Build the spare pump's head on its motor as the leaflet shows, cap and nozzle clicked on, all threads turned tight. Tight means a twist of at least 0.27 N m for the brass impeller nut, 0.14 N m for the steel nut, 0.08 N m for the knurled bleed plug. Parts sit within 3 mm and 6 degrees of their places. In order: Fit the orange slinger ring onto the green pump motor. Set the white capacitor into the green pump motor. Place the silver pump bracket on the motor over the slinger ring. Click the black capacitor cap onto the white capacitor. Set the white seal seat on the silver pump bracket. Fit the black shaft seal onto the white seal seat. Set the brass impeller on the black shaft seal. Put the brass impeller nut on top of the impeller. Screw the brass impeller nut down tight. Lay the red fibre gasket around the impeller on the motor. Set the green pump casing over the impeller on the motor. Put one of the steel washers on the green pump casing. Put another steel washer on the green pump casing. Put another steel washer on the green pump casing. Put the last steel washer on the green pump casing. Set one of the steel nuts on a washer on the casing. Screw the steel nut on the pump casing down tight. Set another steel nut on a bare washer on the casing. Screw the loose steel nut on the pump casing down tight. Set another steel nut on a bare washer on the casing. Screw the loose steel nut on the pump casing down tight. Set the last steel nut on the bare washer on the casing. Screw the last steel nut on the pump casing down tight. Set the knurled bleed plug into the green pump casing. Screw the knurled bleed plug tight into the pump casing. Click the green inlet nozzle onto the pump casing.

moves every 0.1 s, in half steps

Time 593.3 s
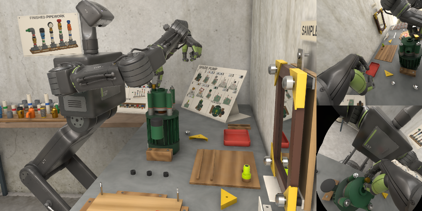C514 R493551531499600499408500539014t515529624i524557626m507557626r490540566l479539560e481526463 L536536595491597477443514581008t518470606i518436608m506456574r490460566l478461560e488533676

R500500498500622500500t502519495i498491497m499493496r500500497l501500497e433486408
R500498500500624500500t503521494i497489496m499489495
R500498500500622500500r500500497l501501497
R498498500502600498500t503519494r500500497e431462446
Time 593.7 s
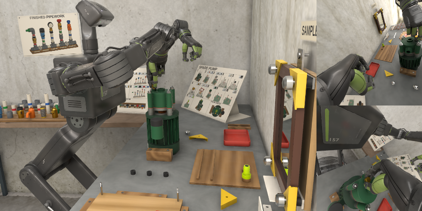C514 R494551531499600498483502599010t514532624i524557626m506558625r490540563l479539557e467522446 L536536595491597477443514581008t518470606i518436608m506456574r490460566l478461560e488533676

R498498498502576498500l500500498
R498498498502562500500t502517494i498490496m500491496r500500497l500500498
R500498498502560500500t502514495i499491496m500492496l500500498
R498498498500560500500t502513496i499492497m500493497r500501497l500501498
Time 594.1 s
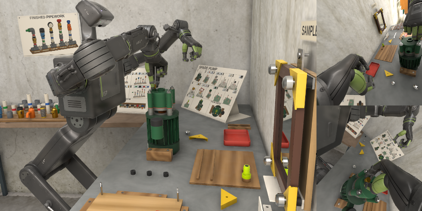C514 R494551531499600499529501596011t514532624i523557626m506558625r490540560l479540554e457514441 L536536595491597477443514581008t518470606i518436608m506456574r490460566l478461560e488533676

R498498498500560498500m499493497l500501498e468448502
R498498498500560500500t502515496r500501498l500501498
R498498498500562500500t502514496
R498498498500572500500r499501499l500501499
